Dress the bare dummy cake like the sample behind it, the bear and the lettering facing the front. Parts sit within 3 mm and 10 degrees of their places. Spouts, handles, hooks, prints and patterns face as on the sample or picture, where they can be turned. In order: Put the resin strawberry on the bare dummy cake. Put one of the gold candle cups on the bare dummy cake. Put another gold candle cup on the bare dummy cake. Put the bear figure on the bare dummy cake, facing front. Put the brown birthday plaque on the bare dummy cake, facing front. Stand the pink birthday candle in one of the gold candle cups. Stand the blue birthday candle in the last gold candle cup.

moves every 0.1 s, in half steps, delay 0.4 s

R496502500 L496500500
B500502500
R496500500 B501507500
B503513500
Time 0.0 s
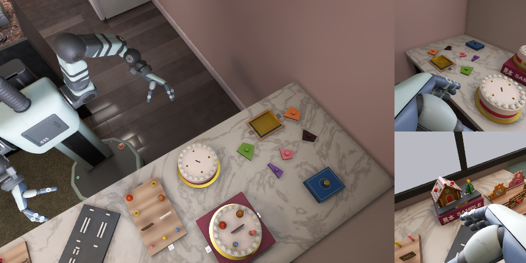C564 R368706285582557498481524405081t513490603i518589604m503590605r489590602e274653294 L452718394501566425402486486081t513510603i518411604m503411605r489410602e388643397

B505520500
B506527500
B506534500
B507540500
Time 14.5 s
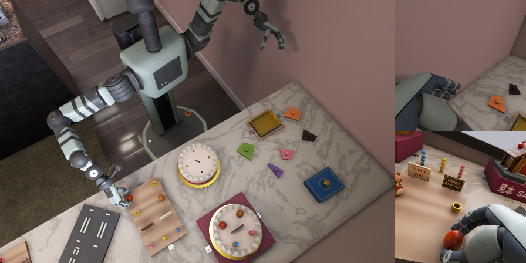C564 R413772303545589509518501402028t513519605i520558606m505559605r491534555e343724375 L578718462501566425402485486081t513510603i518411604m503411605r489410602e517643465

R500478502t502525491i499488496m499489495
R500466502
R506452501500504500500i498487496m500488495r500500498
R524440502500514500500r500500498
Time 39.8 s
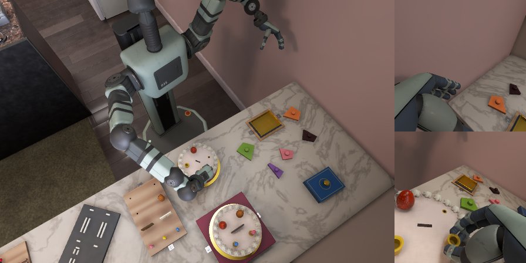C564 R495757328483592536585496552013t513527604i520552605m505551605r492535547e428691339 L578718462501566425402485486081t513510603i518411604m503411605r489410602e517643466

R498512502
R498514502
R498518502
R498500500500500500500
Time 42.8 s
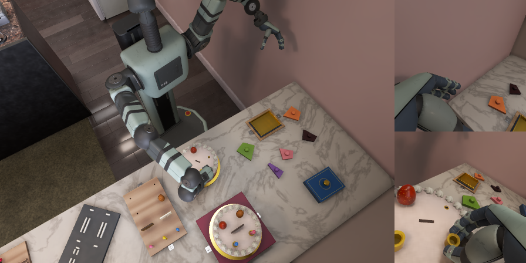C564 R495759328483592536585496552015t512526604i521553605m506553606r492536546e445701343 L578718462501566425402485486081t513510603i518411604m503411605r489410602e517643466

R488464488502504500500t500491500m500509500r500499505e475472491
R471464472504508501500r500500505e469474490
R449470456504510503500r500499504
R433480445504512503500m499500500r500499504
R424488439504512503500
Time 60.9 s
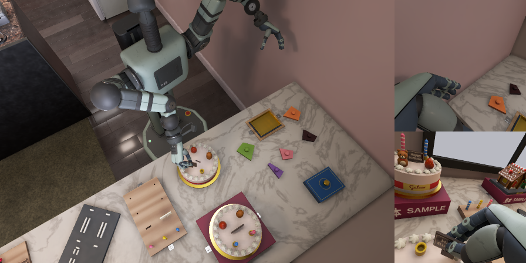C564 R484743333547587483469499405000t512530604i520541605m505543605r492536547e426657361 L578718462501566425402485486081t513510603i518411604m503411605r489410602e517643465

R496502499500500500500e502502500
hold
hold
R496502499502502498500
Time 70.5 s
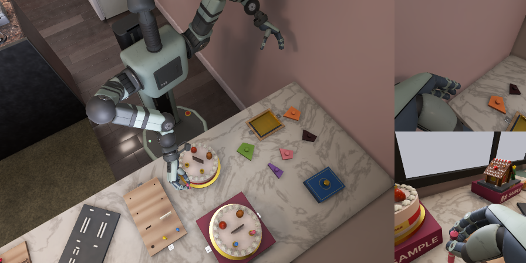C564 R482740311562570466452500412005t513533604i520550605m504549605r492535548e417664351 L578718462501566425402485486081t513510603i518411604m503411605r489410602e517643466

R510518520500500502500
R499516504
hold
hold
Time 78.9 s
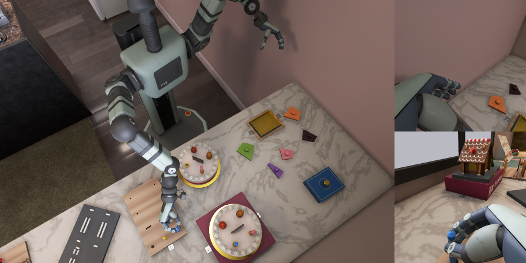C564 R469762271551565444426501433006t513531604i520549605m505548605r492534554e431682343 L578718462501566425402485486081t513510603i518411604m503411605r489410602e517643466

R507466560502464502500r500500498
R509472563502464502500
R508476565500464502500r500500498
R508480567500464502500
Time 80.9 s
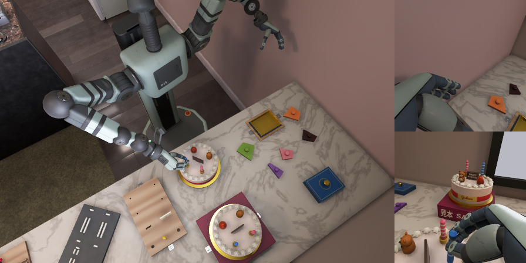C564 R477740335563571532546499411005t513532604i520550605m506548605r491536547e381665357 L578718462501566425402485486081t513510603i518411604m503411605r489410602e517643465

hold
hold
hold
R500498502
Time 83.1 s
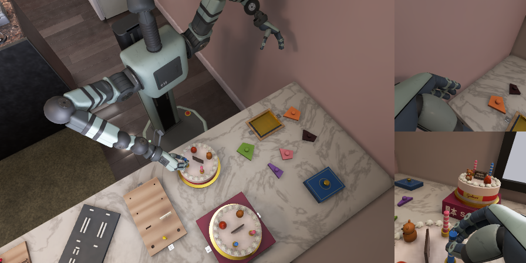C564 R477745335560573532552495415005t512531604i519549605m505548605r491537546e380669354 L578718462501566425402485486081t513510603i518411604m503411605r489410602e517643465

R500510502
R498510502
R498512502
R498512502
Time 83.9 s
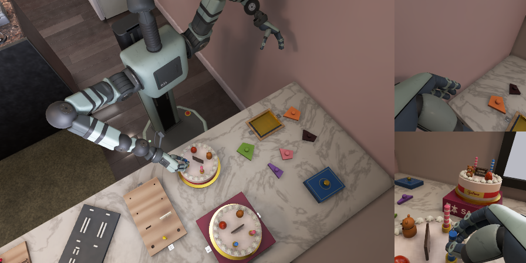C564 R477749335561572532552494415005t512531604i519549605m505548605r491537546e380672351 L578718462501566425402485486081t513510603i518411604m503411605r489410602e517643465

hold
hold
hold
hold
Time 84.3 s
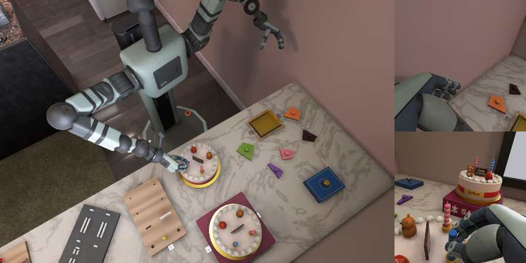C564 R477749335562572532552493415005t513531604i520549605m505548605r491537546e380673351 L578718462501566425402485486081t513510603i518411604m503411605r489410602e517643465

Ri499492497
Rt500507498i499496499m500496498
R500498502t500499500i499500500m500501500
Ri500501500
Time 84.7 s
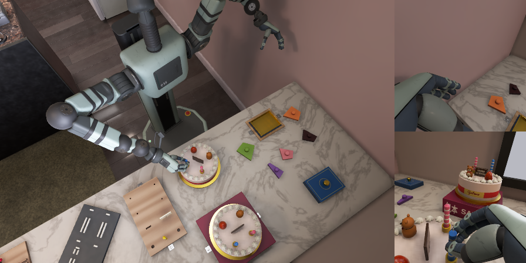C564 R477749335562572532552494415005t513531604i520549605m505548605r491537546e380673351 L578718462501566425402485486081t513510603i518411604m503411605r489410602e517643465

R500498502500500502500t500499500m500501500
Ri500501500m500501500
R498496502500500500500t500499500i500502500m500502500
R496484501t500494500i500506500m500506500r500500501
R492470499500498500500t500490500i500509500m500509500r500499504
R487456492499490504500t500488500i500511500m500511500
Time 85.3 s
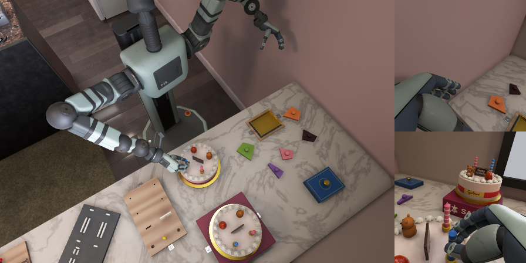C564 R477749335561572532552494415008t513529604i520551605m505549605r491537546e380672351 L578718462501566425402485486081t513510603i518411604m503411605r489410602e517643465

R483446481499482508500t500488500i500511500m500512500r500499504
R477446461498478510500t500488500i500511500m500512500r500499504
R472452444498476510500t500488500i500511500m500512500r501499504
R471468436496476511500t500488500i500511500m500512500r501499504
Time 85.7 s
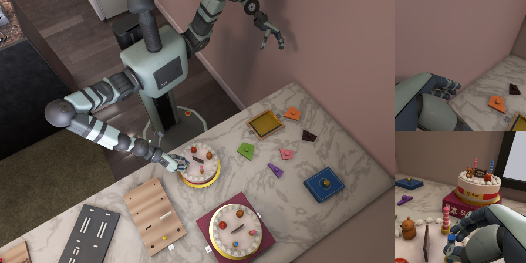C564 R476746335561572532552494415018t513525604i520556605m505554605r491536548e379670353 L578718462501566425402485486081t513510603i518411604m503411605r489410602e517643465

R473484438496478511500i500507500
R481492452498478510500
R488496469498478510500m500501500
R492498486499486506500t500499500
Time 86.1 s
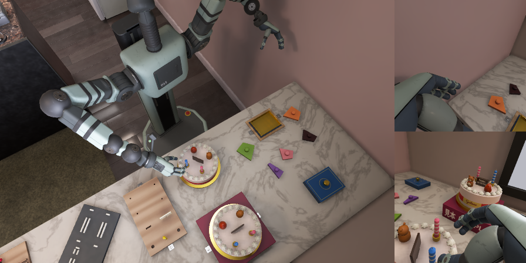C564 R471735327551576540564497424046t513511604i520570606m505569605r491535553e377666358 L578718462501566425402485486081t513510603i518411604m503411605r489410602e517643466

R496498497500494502500
R499498504
hold
hold
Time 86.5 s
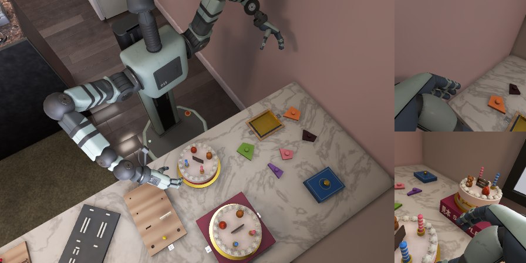C564 R467733316538581546576501435061t513503604i520576606m505577605r492534555e382666356 L578718462501566425402485486081t513510603i518411604m503411605r489410602e517643465

hold
hold
hold
hold
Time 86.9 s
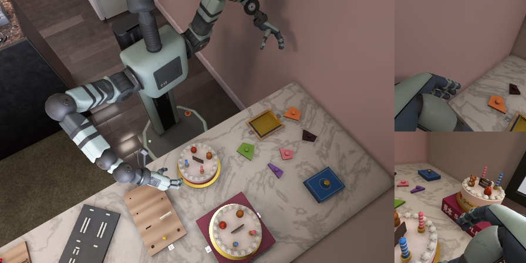C564 R467733316535581547578502438062t512502604i520576606m505577605r492534555e382666355 L578718462501566425402485486081t513510603i518411604m503411605r489410602e517643466

hold
hold
hold
hold
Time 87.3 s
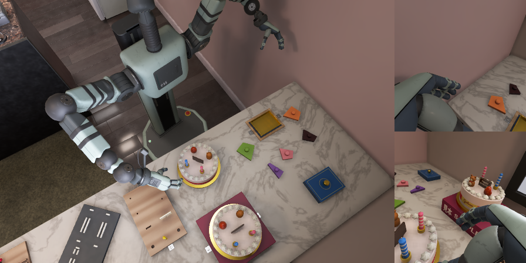C564 R467733316536581547578502437062t512502604i520576606m505577605r492534555e382666355 L578718462501566425402485486081t513510603i518411604m503411605r489410602e517643466

hold
hold
hold
hold
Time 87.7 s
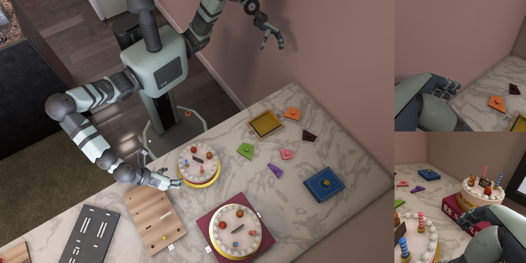C564 R467733316536581547578502437062t512502604i520576606m505577605r492534555e382666355 L578718462501566425402485486081t513510603i518411604m503411605r489410602e517643466

done
